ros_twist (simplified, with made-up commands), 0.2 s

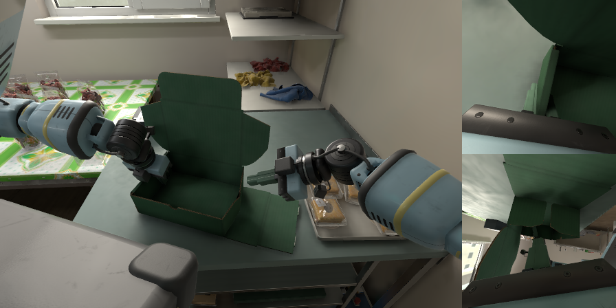R 514 -151 116, 1 87 -49, -91 -20 -37, 0. L 533 133 21, 36 1 -93, 0 -100 -1, 9. Base. Camera 115 -225 503, 76 24 -61, 30 -95 -1

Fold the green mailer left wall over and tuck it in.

right_twist: {linear: {x: -0.004, y: -0.104, z: -0.021}, angular: {x: -0.82, y: -0.76, z: 0.51}}
right_gripper: {position: 0.000}
left_twist: {linear: {x: -0.003, y: 0.002, z: 0.004}, angular: {x: -0.01, y: 0.01, z: 0.01}}
left_gripper: {position: 0.000}
cmd_vel: {linear: {x: 0.000, y: 0.000}, angular: {z: 0.00}}
